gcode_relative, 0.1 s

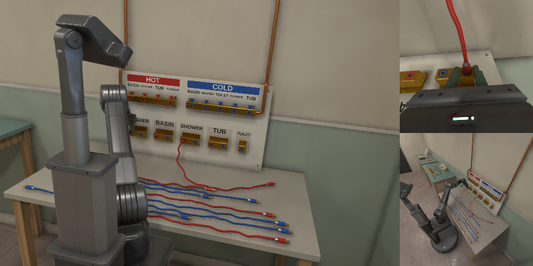R 766 330 942, 43 -1 -90, 0 100 -1, 34. Base. Camera -701 -381 1531, 92 19 -34, 23 -97 6

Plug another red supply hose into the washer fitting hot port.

G91 G1 X-1.6 Y-0.1 Z3.1 A0.0 B0.0 C0.2 S39.9
